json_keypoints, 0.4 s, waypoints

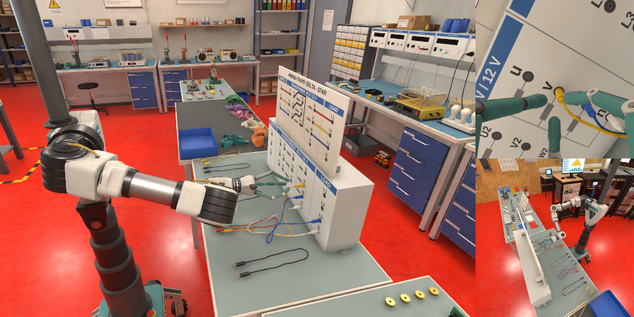R 732 -36 986, 99 -5 -12, -12 2 -99, 24, tips 0 -17 199, 18 9 199, -16 9 199. Base. Camera 283 -884 1619, 24 85 -48, 96 -28 -1
{"arm": {"points": [613.0, -29.3, 1000.5, 734.7, -36.3, 1007.7, 729.2, -35.4, 963.7], "thumb": [0.0, -17.1, 198.9], "index": [17.6, 9.2, 199.2], "middle": [-16.4, 9.0, 198.9]}, "base": [0.0, 0.0, 0.000]}

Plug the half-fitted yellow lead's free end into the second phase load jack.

{"arm": {"points": [589.5, -42.5, 1088.9, 694.0, -51.9, 1024.7, 657.7, -41.3, 986.5], "thumb": [0.0, -22.5, 198.9], "index": [20.7, 11.5, 199.1], "middle": [-20.3, 11.1, 198.8]}}
